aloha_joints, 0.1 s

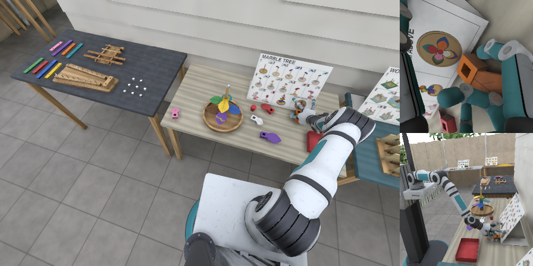R joints 31 80 64 -71 -30 -100, 792 -296 747, 78 9 -61, -56 53 -64, 93, tips 0 -106 138, 35 -12 147, -12 -17 93, -22 29 146, -97 -32 140. Torso joints 721. Camera 7 199 1649, 47 11 -88, 23 -97 0
[0.536, 1.400, 1.124, -1.245, -0.524, -1.749, 0.59, 0.000, -0.106, 0.138, 0.035, -0.012, 0.147, -0.012, -0.017, 0.093, -0.022, 0.029, 0.146, -0.097, -0.032, 0.140, 0.721]

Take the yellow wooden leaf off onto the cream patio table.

[0.533, 1.316, 1.207, -1.251, -0.521, -1.739, 0.59, 0.000, -0.106, 0.138, 0.035, -0.012, 0.147, -0.012, -0.017, 0.093, -0.021, 0.029, 0.146, -0.097, -0.032, 0.140, 0.721]
